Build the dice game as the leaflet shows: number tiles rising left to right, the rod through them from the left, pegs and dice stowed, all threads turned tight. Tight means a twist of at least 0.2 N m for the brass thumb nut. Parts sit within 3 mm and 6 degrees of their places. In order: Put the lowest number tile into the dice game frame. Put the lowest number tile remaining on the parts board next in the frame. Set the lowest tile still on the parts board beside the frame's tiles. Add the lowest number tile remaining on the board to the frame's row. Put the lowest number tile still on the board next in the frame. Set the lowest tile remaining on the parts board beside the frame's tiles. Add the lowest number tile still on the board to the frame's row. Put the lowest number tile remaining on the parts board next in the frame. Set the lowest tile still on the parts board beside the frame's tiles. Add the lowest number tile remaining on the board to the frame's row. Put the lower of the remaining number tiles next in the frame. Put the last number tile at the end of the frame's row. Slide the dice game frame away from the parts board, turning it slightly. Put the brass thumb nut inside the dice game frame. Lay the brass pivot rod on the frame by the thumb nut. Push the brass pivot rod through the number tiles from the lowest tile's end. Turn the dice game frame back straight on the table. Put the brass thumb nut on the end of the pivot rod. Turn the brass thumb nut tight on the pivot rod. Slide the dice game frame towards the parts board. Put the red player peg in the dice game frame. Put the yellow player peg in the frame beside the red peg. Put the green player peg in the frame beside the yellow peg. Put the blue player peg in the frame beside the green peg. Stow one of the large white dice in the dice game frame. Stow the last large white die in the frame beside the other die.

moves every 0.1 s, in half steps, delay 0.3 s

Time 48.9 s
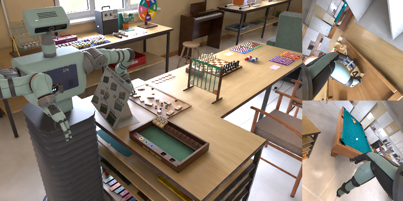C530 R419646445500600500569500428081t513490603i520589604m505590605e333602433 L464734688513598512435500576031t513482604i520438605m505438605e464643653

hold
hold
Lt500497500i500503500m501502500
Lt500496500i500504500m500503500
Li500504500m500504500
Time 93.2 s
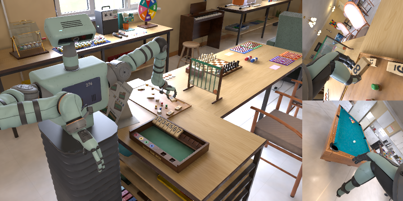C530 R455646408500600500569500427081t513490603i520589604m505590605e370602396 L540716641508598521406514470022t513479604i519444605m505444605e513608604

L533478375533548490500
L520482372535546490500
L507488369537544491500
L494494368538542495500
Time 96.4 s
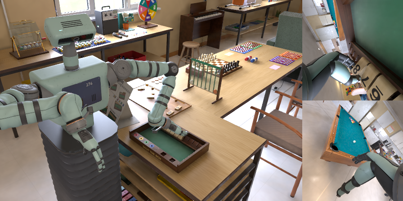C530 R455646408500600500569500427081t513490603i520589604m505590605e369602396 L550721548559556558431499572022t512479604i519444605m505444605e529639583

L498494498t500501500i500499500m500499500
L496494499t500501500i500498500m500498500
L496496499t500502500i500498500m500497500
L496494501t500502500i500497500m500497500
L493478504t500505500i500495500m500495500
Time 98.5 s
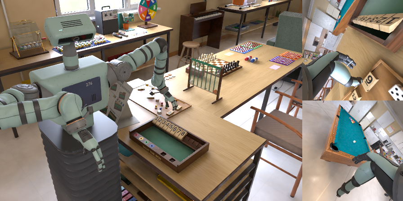C530 R455646408500600500569500427081t513490603i520589604m505590605e369602396 L536723618515598516426500567037t513485604i520436605m505436605e514610604

L499504496500500500500
hold
hold
L500506500
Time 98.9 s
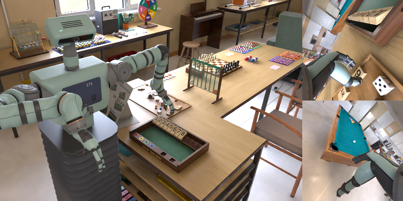C530 R455646408500600500569500427081t513490603i520589604m505590605e369602396 L533731620511598513426500567037t513485604i520436605m505436605e516620604

L500516500
L500518498
L500516498
L498508500
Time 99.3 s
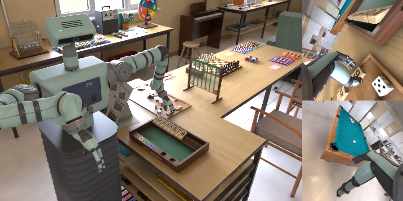C530 R455646408500600500569500427081t513490603i520589604m505590605e370602396 L533732620511599513426500567037t513485604i520436605m505436605e516622604

hold
hold
Lt500495500i500505500m500505500
hold
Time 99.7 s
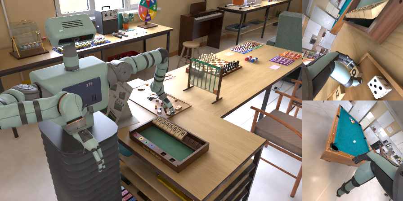C530 R455646408500600500569500427081t513490603i520589604m505590605e370602396 L534735620511599513426500567037t513485604i520436605m505436605e517625604

Li501500500m500505500
Lt500496500i500499500m500505500
L496498501m500504500
Lt500497500
Li500503499
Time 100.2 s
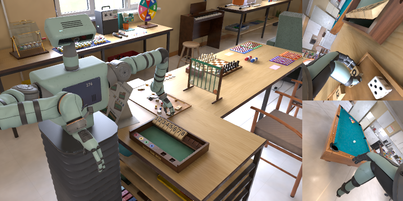C530 R455646408500600500569500427081t513490603i520589604m505590605e370602396 L534735620511598513426500567030t513481604i520437606m505441605e517625604

Lt500493498i500506499m500504498
Lt501488497i500508499m500506497
hold
L496486501i499508499m500508498
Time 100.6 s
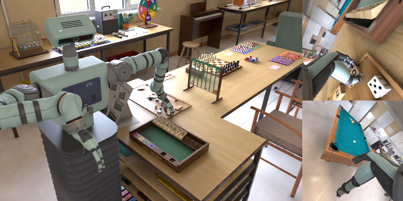C530 R455646408500600500569500427081t513490603i520589604m505590605e370602396 L533735620511598513426500567028t513480604i520436605m505443606e517626604

L496466501
L505444493504516499500t500490497m499509497
L517422478510544500500t499489497m499509497
L530420460517568502500
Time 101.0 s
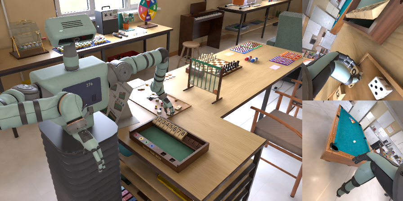C530 R456646408500600500569500427081t513490603i520589604m505590605e370602396 L534735620511598513426500567023t514477604i520440605m506442605e516625604

L543436447522582505500
L550452441524586507500
L553458443526586506500
L548464442528584508500
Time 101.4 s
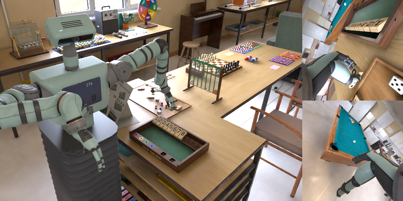C530 R455646408500600500569500427081t513490603i520589604m505590605e369602396 L538720615515597517449493586022t513478604i519441605m505443605e513608603

L541470439531582509500
L532476435533582511500
L523480431534582515500
L516486427537580516500
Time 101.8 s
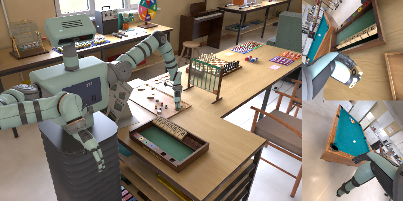C530 R455646408500600500569500427081t513490603i520589604m505590605e370602396 L549712602523594524511473596022t513478604i519442605m505443605e511600602

L508490426539578516500
L503494425541578517500
L499496424543578517500
L496496421545576518500e547582463
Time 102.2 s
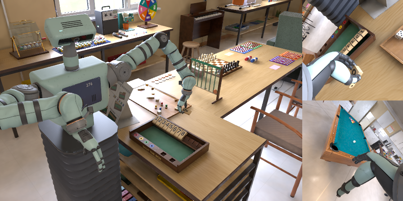C530 R455646408500600500569500427081t513490603i520589604m505590605e370602396 L555708587531590530566457561022t513478604i519442605m505443605e515603599

L495498415546574520500
L495498409546572522500
L495500405549568524500
L493506407546562522500
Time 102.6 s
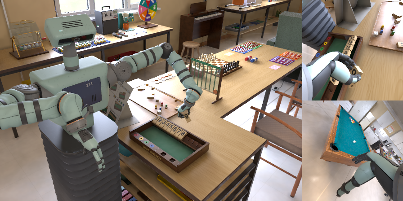C530 R455646408500600500569500427081t513490603i520589604m505590605e369602396 L555708571539584537591459499022t513478604i519442605m505443605e523618595

L493516417539552518500e535534377
L494522440527536512500e522518392
L494526466516520507500e511514424
L495522487507510503500e505512458
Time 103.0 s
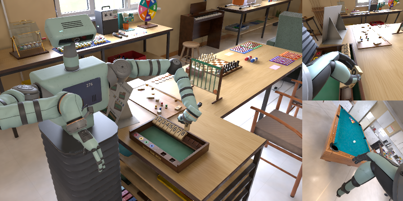C530 R455646408500600500569500427081t513490603i520589604m505590605e369602396 L555709552545578543581485443022t513478604i519442605m505443605e534633574

L497508497502504502500e501508485
Le499504496
hold
hold
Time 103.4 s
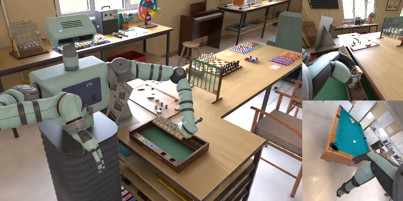C530 R455646407500600500569500427081t513490603i520589604m505590605e369602396 L555714543548575546569500428022t513478604i519442605m505443605e537636557

L503510497511494520500
L509520494521490538500
L507516494515494527500t499489497i501503499
L503510497504498509500
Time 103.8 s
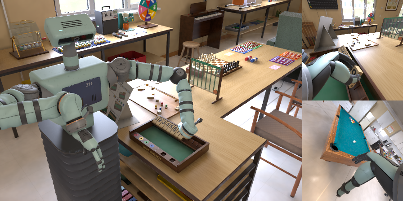C530 R455646408500600500569500427081t513490603i520589604m505590605e369602396 L555715543548575545569500427022t513478604i519442605m505443605e537636557

L500504502
L500498502498502498500
L495500503490508490500
L491502504484512485500
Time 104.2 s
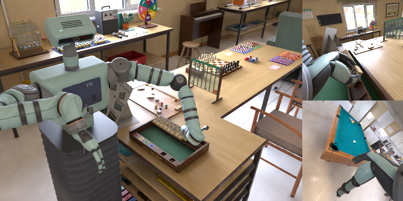C530 R456646407500600500569500427081t513490603i520589604m505590605e369602396 L556719542531577555570521432022t512478604i520442605m505443605e537641547

L491502504487510487500
L493504504492506492500
hold
L498498500498500500500
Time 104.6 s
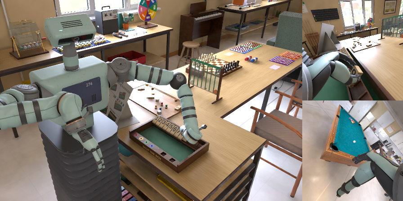C530 R455646408500600500569500427081t513490603i520589604m505590605e369602396 L556720542538579549568512427022t512478604i520442604m505443605e537640551

hold
hold
L496496501t500491498i500502500m500507497
L496496499t500497499i500501500m500503499
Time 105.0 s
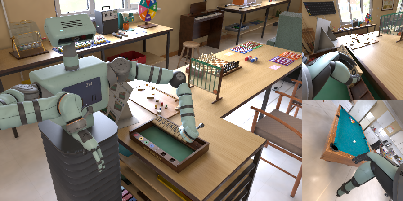C530 R455646408500600500569500427081t513490603i520589604m505590605e369602396 L555721542542579544566507425022t512478604i520442604m505443605e537640554

Lt500501500i500499500m500499500
L498494500t500501500m500499500
L498494500t500501500i500498500m500498500
L496492501t500502500i500497500m500498500
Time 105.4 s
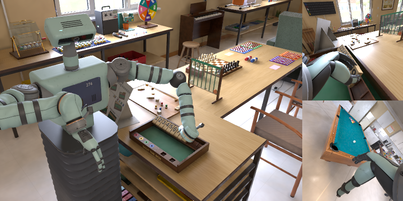C530 R455646408500600500569500427081t513490603i520589604m505590605e369602396 L555721542542579544566507425023t512478604i520442605m505443605e537640554

L490478502500502500500t500506500i500495500m500494500
L484466512500502502500
L477466550500502508500
L468474592498504517500
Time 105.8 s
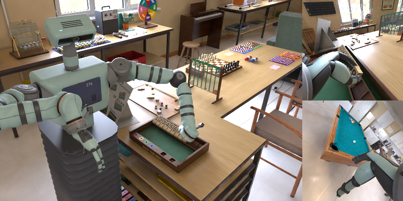C530 R455646408500600500569500427081t513490603i520589604m505590605e369602396 L555720542542579544566507425027t512480604i520439605m505441606e537639554

L464484613497508521500t501501501i500500501
L466492621495510524500
L467494625496510526500
L467496623494510528500
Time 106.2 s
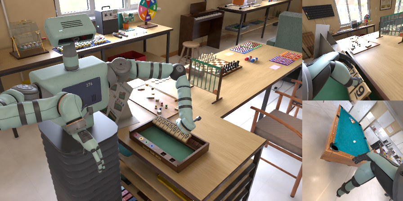C530 R455646407500600500569500427081t513490603i520589604m505590605e369602396 L550714552538582542563510423037t512485604i520436605m505435606e536632565

L464498619493512530500
L462500622493514530500
L460502622490514529500
L460504620488514529500
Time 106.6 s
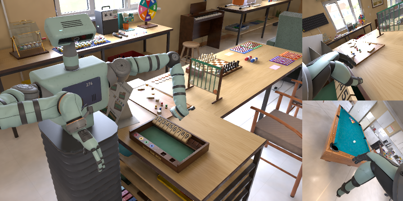C530 R455646408500600500569500427081t513490603i520589604m505590605e369602396 L542713579524590536554518418038t513486605i520436606m505435606e530622585

L460506620488516529500
L460506620488516529500
L459506618486516528500
L461506618483516526500
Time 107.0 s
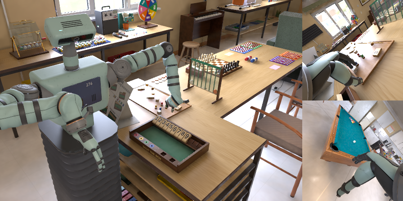C530 R455646408500600500569500427081t513490603i520589604m505590605e369602396 L533715606506596527539523411038t513486605i520436606m505435606e521613597

L462504620483514526500
L460504622485514524500
L460506620485514522500
L457508619483514522500
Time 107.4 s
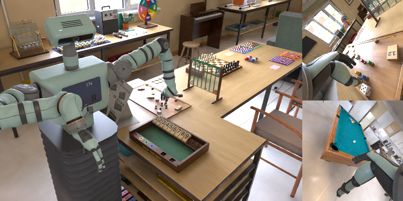C530 R455646408500600500569500427081t513490603i520589604m505590605e369602396 L524718632487598517523519405038t513486605i520436606m505435606e516609601

L459508616484512520500
L464512613487512515500
L472524595488510511500
L477538569492508508500
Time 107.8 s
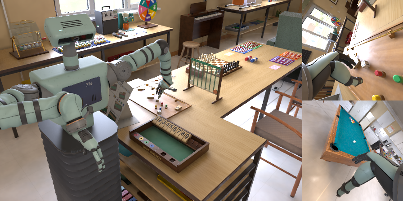C530 R455646408500600500569500427081t513490603i520589604m505590605e369602396 L515720658470595506511510401038t513486605i520436606m505435606e516614603

L484542537495504505500
L492538510
L496522499500500500500
hold
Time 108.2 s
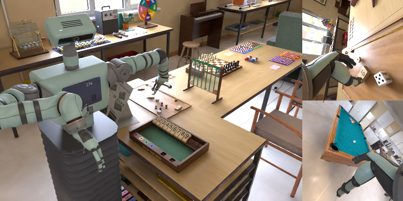C530 R455646408500600500569500427081t513490603i520589604m505590605e369602396 L509725679460592500502501400038t513486605i520436606m505435606e512630608

hold
hold
hold
hold
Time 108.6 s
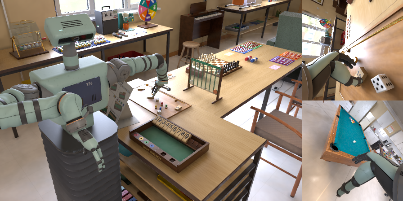C530 R455646408500600500569500427081t513490603i520589604m505590605e369602396 L508731681459591499502500400038t513486605i520436606m505435606e510636609

L500498498
L499498496
hold
hold
hold
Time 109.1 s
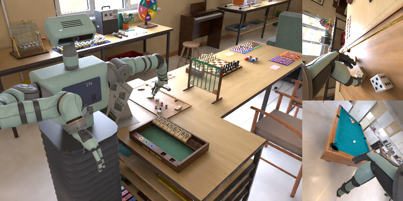C530 R455646408500600500569500427081t513490603i520589604m505590605e369602396 L508731680459591499502500400038t513486605i520436606m505435606e510636609

L496506499m500501500
L494516499
L494520499
L496518499
L498508498
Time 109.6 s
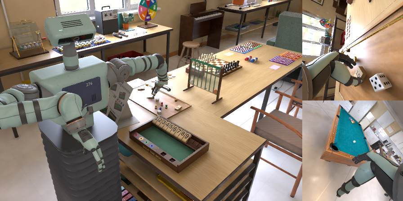C530 R455646408500600500569500427081t513490603i520589604m505590605e369602396 L508732680459591499502500400038t513486605i520436606m505435606e510637609

hold
hold
Lt500494500i500506500m500506500
hold
